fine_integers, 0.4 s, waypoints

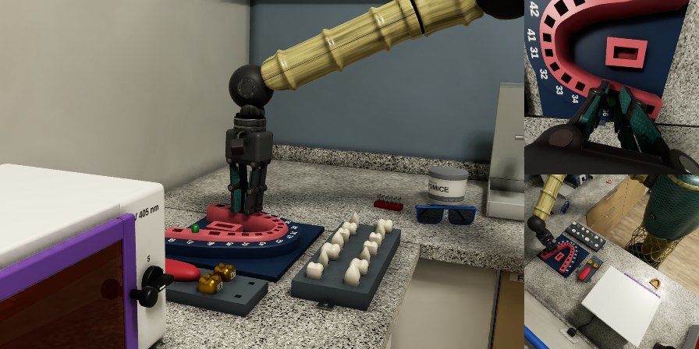R 902 -211 61, 0 2 -100, 98 18 1, 19. Base. Camera 117 578 380, 67 -71 -23, -72 -69 2
90151,-21063,6101,-20060,-24015,-307,1936,0,0,0

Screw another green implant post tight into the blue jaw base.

90320,-21236,6057,-8146,-30233,-265,1884,1,0,2
